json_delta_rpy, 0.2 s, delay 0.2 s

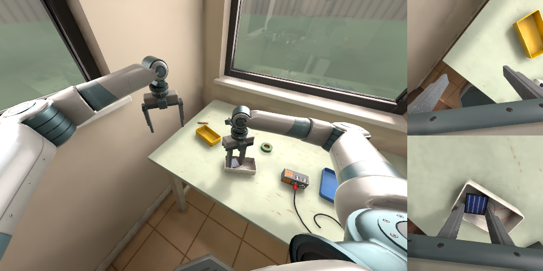R 491 -298 39, -13 1 -99, -2 -100 0, 49. L 682 -21 192, 0 0 -100, 0 -100 0, 128. Camera 135 -27 624, 70 -22 -69, -30 -95 0

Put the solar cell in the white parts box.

{"right": {"position": {"x": 0.6, "y": -0.2, "z": -2.6}, "rotation": {"roll": 0.0, "pitch": 0.0, "yaw": -0.4}, "grip": 0.34}}
